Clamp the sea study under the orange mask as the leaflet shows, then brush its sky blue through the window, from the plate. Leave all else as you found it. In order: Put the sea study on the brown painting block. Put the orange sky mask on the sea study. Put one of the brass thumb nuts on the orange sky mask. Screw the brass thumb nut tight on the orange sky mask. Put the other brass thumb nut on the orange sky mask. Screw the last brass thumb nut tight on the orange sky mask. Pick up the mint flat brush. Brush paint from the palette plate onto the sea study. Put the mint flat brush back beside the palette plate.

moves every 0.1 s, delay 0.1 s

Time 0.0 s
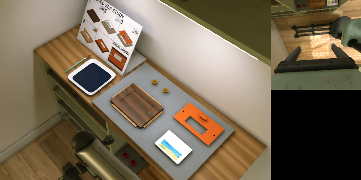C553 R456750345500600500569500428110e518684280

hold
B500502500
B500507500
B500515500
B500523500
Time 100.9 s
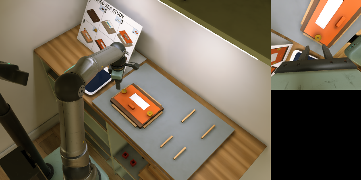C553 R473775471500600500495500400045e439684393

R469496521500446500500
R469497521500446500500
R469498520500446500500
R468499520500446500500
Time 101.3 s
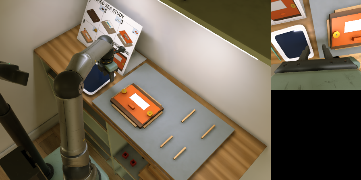C553 R459774480500600500570500429045e438685397

R468500520500446500479
R469502520499447499500
R470503520498448496500
R471504520495450487500
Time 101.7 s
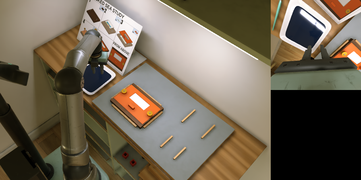C553 R445774488501600500600499503024e437688402

R473504520493452478500
R474505521493453474500e471513521
R474506522493454473500
R473506523493454473500
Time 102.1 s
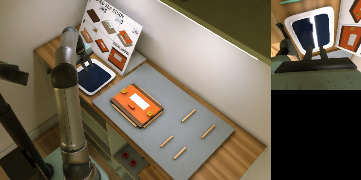C553 R433776497529596500568479570024e429693412

R472507524493454473500
R471507525494454473500
R469507526494454473500
R469507525494455474500
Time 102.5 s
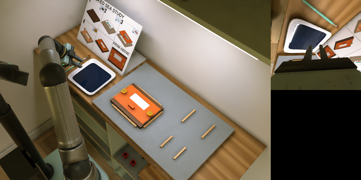C553 R421778508558578523496475597024e417698417

R470507524494458476500
R478508519496467482500
R487509514497478488500
R495506508499489494500
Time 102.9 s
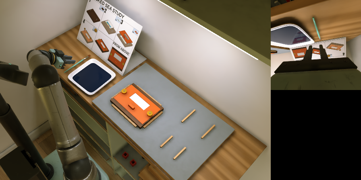C553 R407782518558559556432497574024e410701418

R499504504500496498500
hold
hold
R501500500
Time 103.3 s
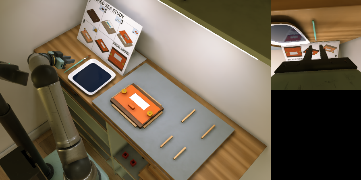C553 R407784520557557559428500569024e410702418

hold
hold
hold
R505506505
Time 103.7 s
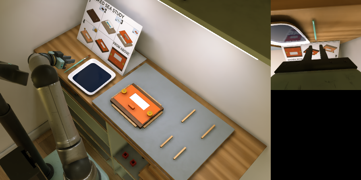C553 R407784520557557559428500569024e410701418

R511512511
R515518515
R516520516500501500500
R513521513
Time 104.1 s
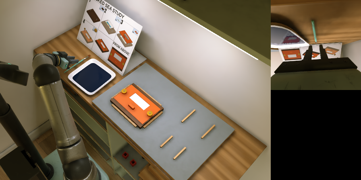C553 R412789525557557559428500569024e410704422

R507518508
R503511503
R502506501
hold
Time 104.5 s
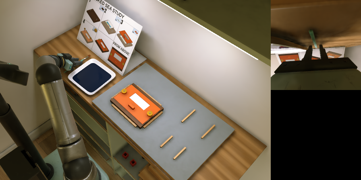C553 R415796528557557558428500570024e410709427

hold
R500500500500500500476
hold
hold
hold
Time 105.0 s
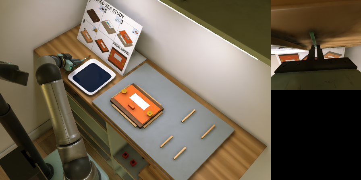C553 R415796528557557559428500570008e410709427

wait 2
R500488500
R501476499502502501500
R504469494509512509500
R508470489517523517500
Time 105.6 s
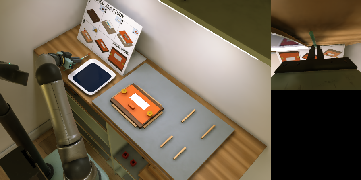C553 R415791528558557559429499571008e411707425

R511476485523531522500
R512484483526535525500
R512488482527537526500
R511489481527537527500
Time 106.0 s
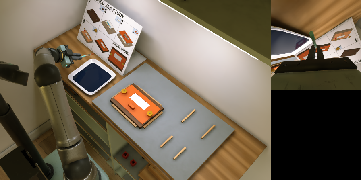C553 R419781522563559551471456585008e412701419

R511489481527537527500
R511489482527537527500
R511489482527537527500
R511489482527537526500
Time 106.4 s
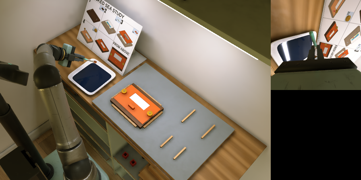C553 R424776514563566541539427557008e414697413

R510489482527537527500
R510489483527537527500
R510490484527537527500
R509493484527537526500
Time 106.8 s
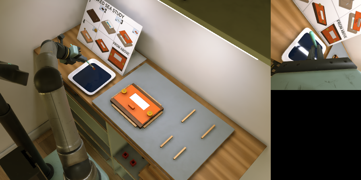C553 R429771506556575537582443492008e419691405

R509500485526535525500
R508508487523530522500
R505518491515521515500e498497492
R502525495508512509500
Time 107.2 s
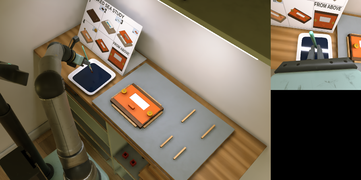C553 R433772499546579541573493432008e422686395

R501520499504505504500
R501510500
hold
hold
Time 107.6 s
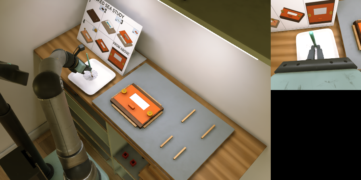C553 R434779498544580542568500427008e420687397

hold
hold
R500501500
R500502500
